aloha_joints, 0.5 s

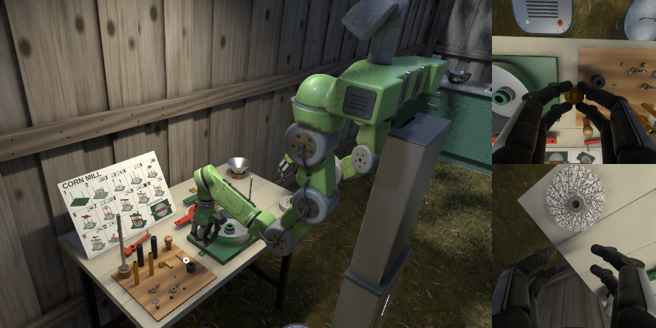R joints 25 -16 49 73 137 122 53, 457 -374 129, 12 -7 -99, 50 86 0, 52, tips 19 -34 147, 18 34 147, -18 34 147, -18 -34 147. L joints 7 -13 27 98 57 -145 -39, 412 236 116, 0 1 -100, 0 100 1, 5, tips 18 11 146, 18 -10 146, -18 -10 146, -18 11 146. Torso joints 811. Base. Camera -283 918 932, 55 -70 -46, -76 -65 7
[0.113, -0.234, 0.467, 1.711, 0.998, -2.525, -0.687, 0.04, 0.018, 0.011, 0.146, 0.018, -0.010, 0.146, -0.018, -0.010, 0.146, -0.018, 0.011, 0.146, 0.431, -0.274, 0.858, 1.273, 2.394, 2.128, 0.931, 0.41, 0.019, -0.034, 0.147, 0.018, 0.034, 0.147, -0.018, 0.034, 0.147, -0.018, -0.034, 0.147, 0.811, 0.000, 0.000, 0.000]

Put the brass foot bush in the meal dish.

[-0.221, -0.382, 0.712, 1.662, 1.110, -2.648, -0.249, 0.00, 0.018, 0.005, 0.143, 0.018, 0.001, 0.141, -0.017, -0.001, 0.143, -0.017, -0.001, 0.141, 0.431, -0.272, 0.857, 1.271, 2.395, 2.127, 0.932, 0.41, 0.018, -0.035, 0.147, 0.018, 0.034, 0.147, -0.018, 0.034, 0.147, -0.018, -0.034, 0.147, 0.811, 0.000, 0.000, 0.000]
